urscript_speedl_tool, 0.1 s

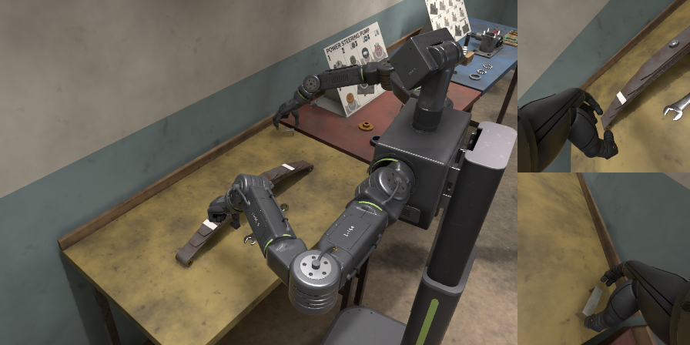R 117 994 1586, 0 100 0, -100 0 -6, 61, tips 13 2 104, 20 76 105, 5 76 105, -9 34 56, -18 33 50. L -82 877 912, 0 100 0, 79 0 -61, 18, tips 14 -18 91, 14 -61 92, 6 -36 62, -8 -34 55, -18 -33 50. Base. Camera 1038, 0 61 79, 100 -1 0

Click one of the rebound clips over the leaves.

speedl(in_tool([-0.004, -0.002, 0.047, 0.00, 0.00, 0.00]), a=5) # right
rq_move(82) # right
set_thumb([0.000, 0.023, 0.000]) # right
set_index([0.000, -0.029, 0.000]) # right
set_middle([0.000, -0.024, 0.000]) # right
set_ring([0.000, 0.000, 0.000]) # right
set_little([0.000, 0.000, 0.000]) # right
speedl(in_tool([0.000, 0.000, 0.000, 0.00, 0.00, 0.00]), a=5) # left
rq_move(199) # left
set_thumb([0.000, 0.000, 0.000]) # left
set_index([0.000, 0.000, 0.000]) # left
set_middle([0.000, 0.000, 0.000]) # left
set_ring([0.000, 0.000, 0.000]) # left
set_little([0.000, 0.000, 0.000]) # left
set_base([0.000, 0.000, 0.00])
